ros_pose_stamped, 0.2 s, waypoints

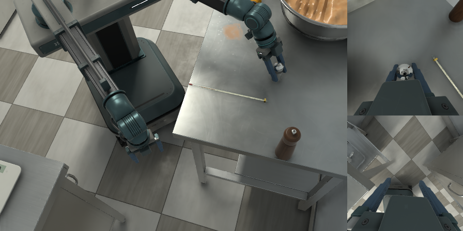R 700 -99 6, 0 0 -100, -6 -100 0, 80. L 678 433 38, 47 15 -87, 31 -95 0, 37. Camera 1142 -79 1093, -43 10 -90, 46 88 -12
right_pose: {position: {x: 0.7002, y: -0.0986, z: 0.0064}, orientation: {x: 1.000, y: -0.030, z: 0.002, w: 0.001}}
right_gripper: {position: 0.0800}
left_pose: {position: {x: 0.6777, y: 0.4330, z: 0.0376}, orientation: {x: -0.954, y: -0.153, z: -0.253, w: 0.039}}
left_gripper: {position: 0.0373}

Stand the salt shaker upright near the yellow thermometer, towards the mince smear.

right_pose: {position: {x: 0.7012, y: -0.0988, z: 0.0050}, orientation: {x: 1.000, y: -0.027, z: -0.002, w: 0.000}}
left_pose: {position: {x: 0.6774, y: 0.4324, z: 0.0361}, orientation: {x: -0.954, y: -0.153, z: -0.254, w: 0.041}}
left_gripper: {position: 0.0800}
